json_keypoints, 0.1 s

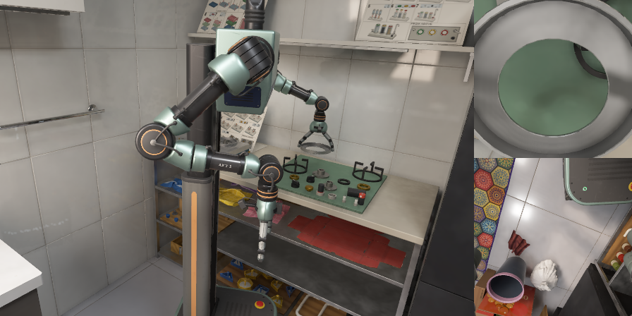R 152 -275 868, 0 0 -100, 0 100 0, 126, tips 0 -75 146, 12 74 147, -12 74 147. L 350 580 913, 1 0 -100, -100 6 -1, 126, tips 0 87 138, 12 -85 139, -12 -86 139. Base. Camera 187 -1141 1446, -14 93 -34, 99 16 5
{"right": {"points": [151.6, -274.9, 987.8, 152.1, -348.1, 867.9, 152.3, -202.0, 867.7], "thumb": [0.0, -74.9, 145.6], "index": [11.5, 73.7, 146.7], "middle": [-11.5, 73.7, 146.7]}, "left": {"points": [349.2, 579.7, 1032.9, 276.9, 584.3, 912.5, 422.8, 575.9, 913.3], "thumb": [0.0, 87.1, 137.5], "index": [11.5, -85.3, 139.1], "middle": [-11.5, -85.9, 139.2]}, "base": [0.0, 0.0, 0.000]}

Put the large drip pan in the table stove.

{"right": {"points": [151.6, -275.1, 987.7, 152.1, -348.3, 867.8, 152.3, -202.2, 867.6], "index": [11.5, 73.6, 146.8], "middle": [-11.5, 73.6, 146.8]}, "left": {"points": [349.2, 580.5, 1033.4, 277.1, 584.7, 912.9, 422.9, 576.5, 913.8], "thumb": [0.0, 75.0, 143.2], "index": [11.5, -76.6, 142.9], "middle": [-11.5, -77.1, 143.6]}, "base": [-0.2, -0.1, 0.000]}
